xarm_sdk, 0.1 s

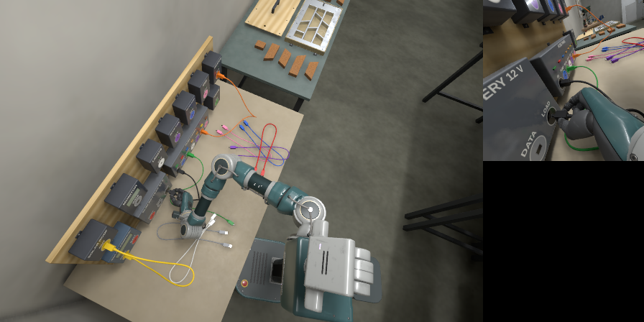R 592 -234 67, 82 -26 -51, -30 -95 0, 0, tips 14 44 122, 14 69 127, 6 45 63, -10 43 56, -22 41 51. Base. Camera 318 34 1211, -2 -40 -91, -98 -16 9
arm.set_servo_cartesian([592.2, -234.4, 66.7, -179.9, -59.7, -17.4])
arm.set_gripper_position(0)
arm.move_thumb(14.1, 44.2, 121.6)
arm.move_index(14.2, 68.8, 126.6)
arm.move_middle(6.5, 45.2, 63.0)
arm.move_ring(-10.0, 43.1, 55.6)
arm.move_little(-21.8, 41.4, 51.1)
base.move(0.0, 0.0, 0.0)

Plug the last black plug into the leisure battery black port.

arm.set_servo_cartesian([608.8, -238.5, 68.9, -179.6, -60.2, -17.2])
arm.move_thumb(21.9, 81.8, 96.3)
arm.move_index(26.8, 13.0, 93.5)
arm.move_ring(-10.1, 43.2, 55.3)
arm.move_little(-21.1, 40.6, 52.0)
base.move(0.1, 0.0, 0.0)
